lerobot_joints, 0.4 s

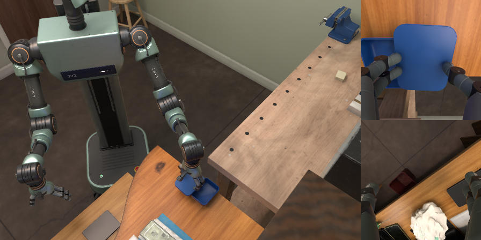R joints 27 0 88 0 -114 -90, 545 -237 56, 0 0 -100, 0 100 0, 126, tips 0 -75 146, 12 74 147, -12 74 147. L joints 36 15 73 13 -110 29, 584 355 70, -1 0 -100, -83 -55 1, 62, tips 0 42 145, 12 -37 147, -12 -37 147. Torso joints 671. Camera 1198 181 1292, -61 13 -78, 21 98 0
{"right_j1.pos": 27.0, "right_j2.pos": -0.1, "right_j3.pos": 87.5, "right_j4.pos": -0.1, "right_j5.pos": -114.4, "right_j6.pos": -90.1, "right_grip.pos": 100, "right_thumb_x.pos": 0.0, "right_thumb_y.pos": -74.9, "right_thumb_z.pos": 145.6, "right_index_x.pos": 11.5, "right_index_y.pos": 73.6, "right_index_z.pos": 146.7, "right_middle_x.pos": -11.5, "right_middle_y.pos": 73.6, "right_middle_z.pos": 146.7, "left_j1.pos": 36.1, "left_j2.pos": 15.4, "left_j3.pos": 73.0, "left_j4.pos": 13.5, "left_j5.pos": -109.8, "left_j6.pos": 28.8, "left_grip.pos": 49, "left_thumb_x.pos": 0.0, "left_thumb_y.pos": 41.6, "left_thumb_z.pos": 145.3, "left_index_x.pos": 11.5, "left_index_y.pos": -37.1, "left_index_z.pos": 146.7, "left_middle_x.pos": -11.5, "left_middle_y.pos": -37.0, "left_middle_z.pos": 146.7, "t1.pos": 670.8}

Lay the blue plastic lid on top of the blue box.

{"right_j1.pos": 26.9, "right_j2.pos": -0.1, "right_j3.pos": 87.6, "right_j4.pos": -0.1, "right_j5.pos": -114.5, "right_j6.pos": -90.1, "right_grip.pos": 100, "right_thumb_x.pos": 0.0, "right_thumb_y.pos": -74.9, "right_thumb_z.pos": 145.6, "right_index_x.pos": 11.5, "right_index_y.pos": 73.6, "right_index_z.pos": 146.8, "right_middle_x.pos": -11.5, "right_middle_y.pos": 73.6, "right_middle_z.pos": 146.8, "left_j1.pos": 39.3, "left_j2.pos": 18.6, "left_j3.pos": 66.7, "left_j4.pos": 15.1, "left_j5.pos": -106.6, "left_j6.pos": 28.2, "left_grip.pos": 37, "left_thumb_x.pos": 0.0, "left_thumb_y.pos": 27.8, "left_thumb_z.pos": 143.8, "left_index_x.pos": 11.5, "left_index_y.pos": -27.1, "left_index_z.pos": 145.3, "left_middle_x.pos": -11.5, "left_middle_y.pos": -27.0, "left_middle_z.pos": 145.4, "t1.pos": 670.8}
